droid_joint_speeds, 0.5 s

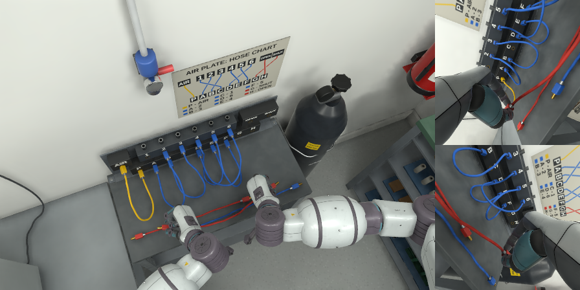R joints 58 39 -78 116 1 -99 51, 603 -170 877, 12 -58 -81, 99 13 6, 0, tips 20 44 153, 25 74 155, 9 56 78. L joints 47 41 -65 118 -4 -94 40, 603 191 876, 16 57 -81, -98 19 -5, 0, tips 21 -46 152, 24 -75 154, 9 -56 79. Torso joints 546. Base. Camera 347 153 2059, 36 -17 -92, -37 -93 2

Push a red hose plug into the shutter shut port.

[0.11, 0.40, 0.04, 0.19, 0.18, 0.53, -0.31, 1.00, 0.005, 0.016, -0.011, 0.003, -0.017, -0.013, 0.000, 0.000, 0.000, 0.21, -0.06, -0.11, 0.10, 0.20, 0.35, -0.40, 1.00, 0.000, 0.000, 0.000, 0.000, 0.000, 0.000, 0.000, 0.000, 0.000, -0.001, 0.000, 0.000, 0.000]
